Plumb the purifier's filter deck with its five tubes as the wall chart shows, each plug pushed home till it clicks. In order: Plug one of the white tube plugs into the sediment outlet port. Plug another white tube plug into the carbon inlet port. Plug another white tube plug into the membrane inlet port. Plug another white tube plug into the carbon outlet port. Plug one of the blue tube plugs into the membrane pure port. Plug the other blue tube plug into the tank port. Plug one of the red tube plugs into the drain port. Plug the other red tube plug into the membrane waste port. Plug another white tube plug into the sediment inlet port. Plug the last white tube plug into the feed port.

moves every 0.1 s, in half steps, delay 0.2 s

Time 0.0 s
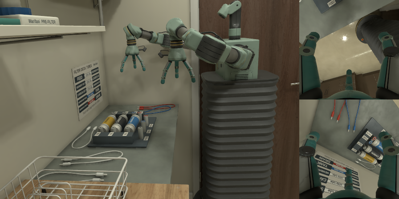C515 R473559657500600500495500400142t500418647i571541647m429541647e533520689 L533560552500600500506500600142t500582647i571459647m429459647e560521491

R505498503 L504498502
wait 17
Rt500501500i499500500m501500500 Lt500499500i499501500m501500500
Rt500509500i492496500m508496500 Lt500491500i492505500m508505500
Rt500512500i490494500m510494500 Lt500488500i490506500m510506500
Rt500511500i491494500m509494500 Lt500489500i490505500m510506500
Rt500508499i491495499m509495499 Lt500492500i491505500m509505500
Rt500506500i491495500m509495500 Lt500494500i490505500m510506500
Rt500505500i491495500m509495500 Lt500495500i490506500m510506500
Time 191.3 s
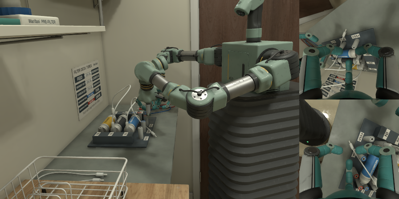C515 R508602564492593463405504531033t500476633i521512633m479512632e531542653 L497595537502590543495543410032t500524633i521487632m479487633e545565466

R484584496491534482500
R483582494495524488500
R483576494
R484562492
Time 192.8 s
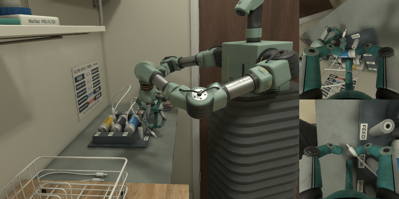C515 R502627563495591459419521555033t500476633i521512633m479512632e531555651 L497595537502590543495543410032t500524633i521487632m479487633e545565466

hold
R501512498t500502499i498499499m501499499
R500526500t500505498i493496497m506496497
R497538501502502501500t500501500i498499499m501499500
R493540501t500504498i494497497m506497497
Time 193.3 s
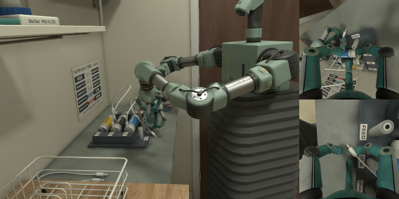C515 R502627562495591459419521555032t500476632i521512633m479512632e531556650 L497595537502590543495543410032t500524633i521487632m479487633e545565466

R491536500t500501501i500500502m500500502
R491528500t500502499i497498499m503498499
R494518499t500499502i502501502m498501502
hold
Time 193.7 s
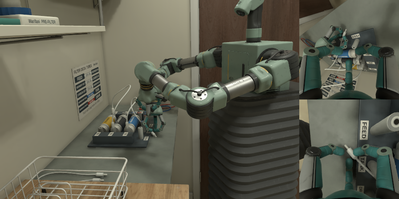C515 R501633563495591459419520556022t500480631i516509631m484510630e530559649 L497595537502590543495543410032t500524633i521487632m479487633e545565466

R499502497
R501502498m499502502
hold
Rt500502500i498499500m501501502
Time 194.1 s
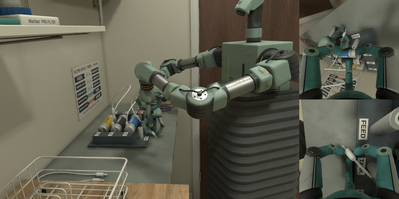C515 R500635563495591459420520556024t500479633i517510632m483509631e530560648 L497594537502590543495543410032t500524633i521487632m479487633e545565466

Rt500504498i496498498m503500499
Rt500508496i491495495m508497496
Rt500507496i491495494m509496495
Rt500508496i489494493m510495494
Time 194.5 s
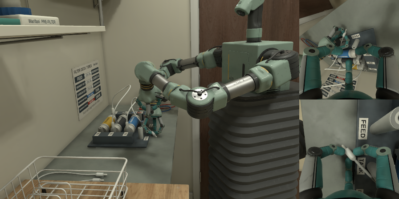C515 R500635563495591460420520556019t500482632i515509631m485508631e530560648 L497595537502590543495543410032t500524633i521487632m479487633e545565467

Rt500507496i488493491m512494492
Rt500506498
Rt500503500i487493491
hold
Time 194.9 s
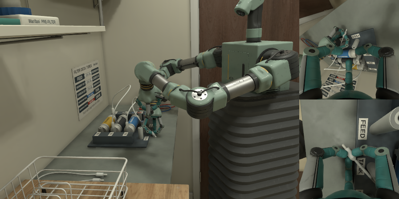C515 R500636563495591459419520556012t500488627i514507631m486506630e530560648 L497595537502590543495543410032t500524633i521487632m479487633e545565466

Rt500501502i487494490m513496491
Rm513497491
hold
R505494498
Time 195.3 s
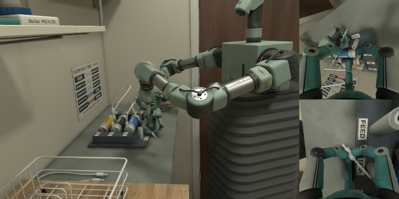C515 R500636563495591459419520556011t500489627i513507631m487505631e530560648 L497595537502590543495543410032t500524633i521487632m479487633e545565466

R505488498t500500502i486494489m514497490
R505482498
R505476498t500499503i488495490m512499491
R507470499t500497503i490497492m510501493
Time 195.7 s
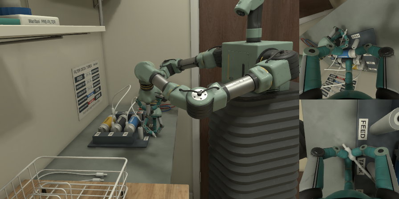C515 R500635563495591459419520556011t500489628i513507631m487505631e530560648 L497595537502590543495543410032t500524633i521487632m479487633e545565466

R507470499i489497492m510501494
R507476499i489498492
Rt500500501i489498493
Rm510499494
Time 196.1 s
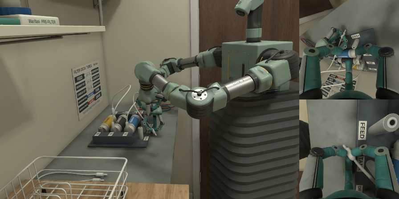C515 R501631563495591459419520556013t500486631i514506631m487507630e530558649 L497594537502590543495543410032t500524633i521487632m479487633e545565466

hold
Ri489499493
hold
hold
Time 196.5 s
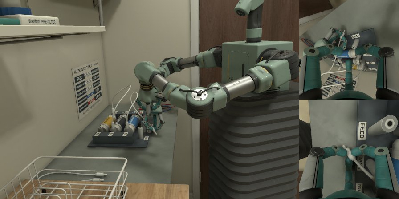C515 R501630563495591459419520556013t500486631i514506631m487507630e530557649 L497595537502590543495543410032t500524633i521487632m479487633e545565466

hold
R522480500501498503500
R538464504501494507500
R538444513501484516500
R525434526502474523500
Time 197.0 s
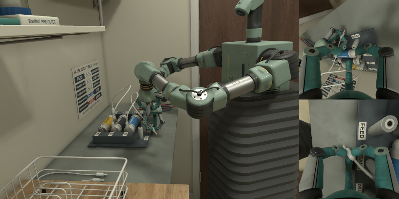C515 R501630563495591459419520556013t500486631i514506631m487507630e530557650 L497595537502590543495543410032t500524633i521487632m479487633e545565466

R502430539502466530500
R481432551505462534500i488500493
R465438561507460535500
R451442565509460536500
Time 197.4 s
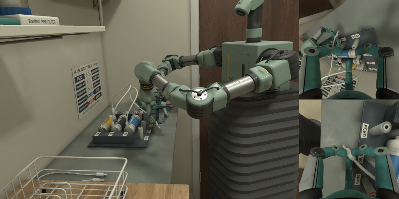C515 R505621566490591459412511546013t500486631i514506631m487507630e534553655 L497594537502590543495543410032t500524633i521487632m479487633e545565466

R442448569509462536500
R436452573509462536500
R432456575511462535500
R427460577513462536500
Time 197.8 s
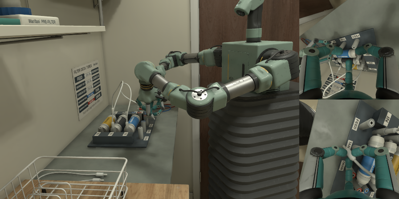C515 R497611577480589459404489524013t500486631i513507631m486507630e542548664 L497595537502590543495543410032t500524633i521487632m479487633e545565466

R424464578513464536500
R422470579515464537500
R422474579515464537500
R420478578518464536500
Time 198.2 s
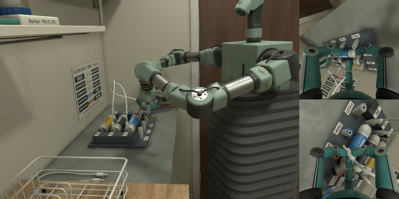C515 R486606588473588460404473506013t500486631i513507631m486507630e546546667 L497595537502590543495543410032t500524633i521487632m479487633e545565466

R422484574518464536500
R423490571519464537500
R428496566520464535500
R432502562520466535500
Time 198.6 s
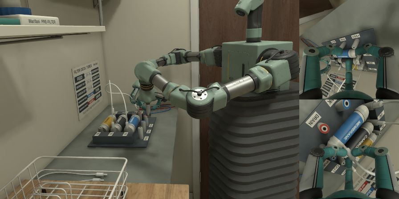C515 R473603601464585461412456485013t500486631i513507631m486507630e549546669 L497595537502590543495543410032t500524633i521487632m479487633e545565466

R441508553521468533500
R451518543519472530500
R464526531515478523500e490508493
R477532519510486516500e489512490
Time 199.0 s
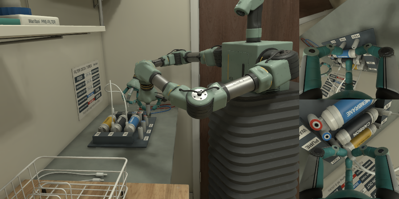C515 R462603611456582462426444464013t500486631i513507631m486507630e549547669 L497595537502590543495543410032t500524633i521487632m479487633e545565466

R488524510e490508493
R496514503
hold
hold
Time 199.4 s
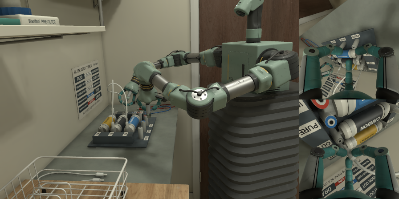C515 R456608615452579463436439453013t500486631i513507631m486507630e548549668 L497594537502590543495543410032t500524633i521487632m479487633e545565466

R503496499
hold
R503498499499498502500
R505508498497494510500
R505516498495490518500
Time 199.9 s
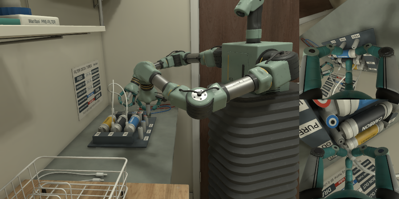C515 R456609615451579463437439453013t500486631i513507631m486507630e548549668 L497594537502590543495543410032t500524633i521487632m479487633e545565466

R505520498495492518500
R505516498m511498493
R504512497
R504508497
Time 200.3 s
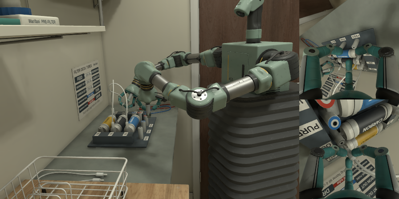C515 R456612615447575460443434451013t500486631i513507631m486507630e550551669 L497595537502590543495543410032t500524633i521487632m479487633e545565466

R504506497
R503504499
hold
hold
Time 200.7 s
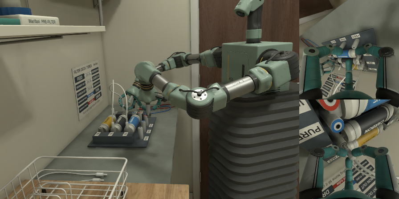C515 R456613615446574459444432452013t500486631i513507631m486507630e550551669 L497595537502590543495543410032t500524633i521487632m479487633e545565466

R504498497
Rm511499493
hold
hold
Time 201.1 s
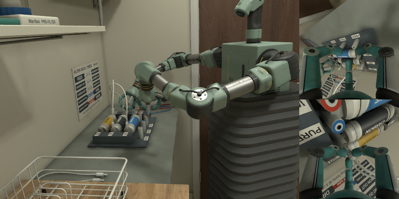C515 R456614615446574459444432452013t500486631i513507631m486507630e550551669 L497595537502590543495543410032t500524633i521487632m479487633e545565466

hold
hold
hold
R503502499
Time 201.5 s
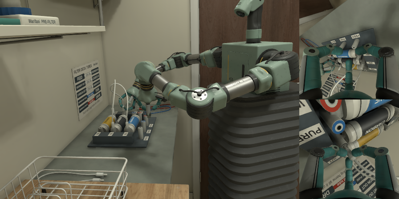C515 R456614615446574459444432452013t500486631i513507631m486507630e550552669 L497595537502590543495543410032t500524633i521487632m479487633e545565466

R503508499t500500499
R503514499
R503514499m512498493
R504510500t500505496i491494493m509495494
R504504500t500504497i493495495m508495495
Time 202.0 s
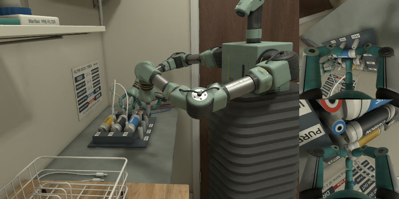C515 R456615615446573459445432452014t500486630i513508631m486508630e550552669 L497594537502590543495543410032t500524633i521487632m479487633e545565466

Rt500501500i497498499m503499499
Rt500497502i500501500m500501500
Rt500495502i501502500m498502500
R504498497t500495501i502502500m498502500
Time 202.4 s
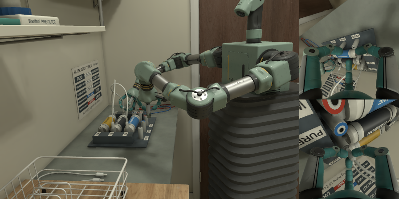C515 R456616615446573459444432452012t500488628i513508630m486507630e550552669 L497595537502590543495543410032t500524633i521487632m479487633e545565466

hold
R504494497501500498500
R503490495507500490500m501500500
R501486494514500480500
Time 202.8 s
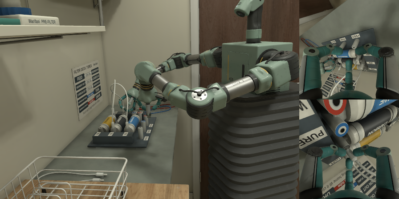C515 R456616615446574459444432452019t500483630i515510631m484509630e550552669 L497595537502590543495543410032t500524633i521487632m479487633e545565466

R499484493523500473500
R499482493525500468500t500498501m499500501
R500480496529500465500
R500480496527500464500
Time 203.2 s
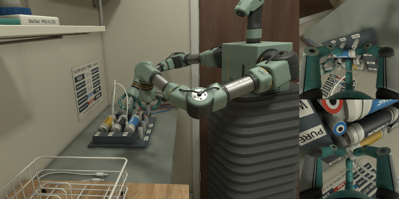C515 R456615615452580463439440448019t500483630i515510631m485509630e547551667 L497594537502590543495543410032t500524633i521487632m479487633e545565466

R500478496529500465500t500499501i501500501
R500480496525500468500t500499501i502500501m499501501
R502484496519500476500t500499501m498501501
Rt500499501i502500501
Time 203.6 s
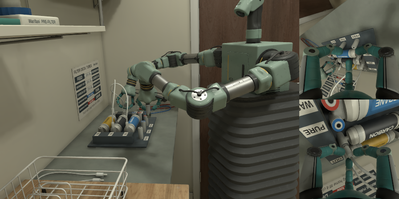C515 R456614615469592475430460441021t500481631i515510631m484509631e538549660 L497595537502590543495543410032t500524633i521487632m479487633e545565466

hold
R503494499503500499500t500504501i497499501m503498501
Rt500505500i491495500m509495500
Rt500505500i496498500m506497500
